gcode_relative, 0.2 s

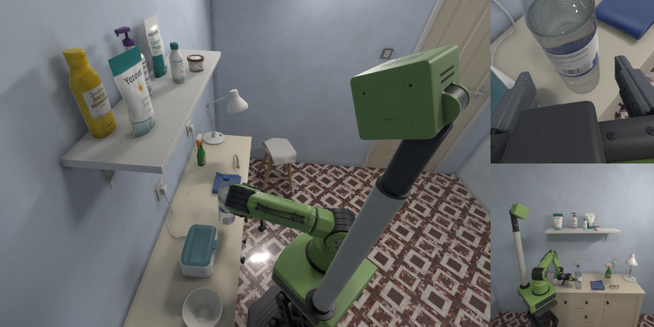R 452 41 191, 86 8 -50, 7 -100 -5, 91. Camera -103 532 1081, 56 -52 -65, -65 -76 4

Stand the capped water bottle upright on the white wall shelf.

G91 G1 X0.8 Y1.7 Z-4.7 A-0.7 B-1.8 C0.5 S91.4
